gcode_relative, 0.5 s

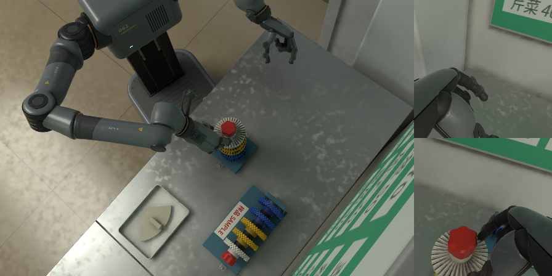R 579 -15 252, -11 37 -92, 98 20 -4, 33, tips 17 13 124, 27 80 125, 6 44 75, -13 40 66. L 488 285 273, 54 -44 -72, -55 -83 9, 37, tips 17 -10 123, 27 -83 125, 6 -44 75, -13 -40 67. Base. Camera 978 -137 1534, -31 7 -95, 55 82 -12

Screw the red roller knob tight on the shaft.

T1 G91 G1 X5.6 Y62.2 Z-1.4 A0.0 B0.0 C0.0 S32.1
T1 M100 (thumb) 1.1 1.3 -0.1
T1 M100 (index) -0.1 2.6 0.1
T2 G91 G1 X0.0 Y0.0 Z0.0 A0.0 B0.0 C0.0 S36.6
M100 (base) -0.1 0.0 -0.2
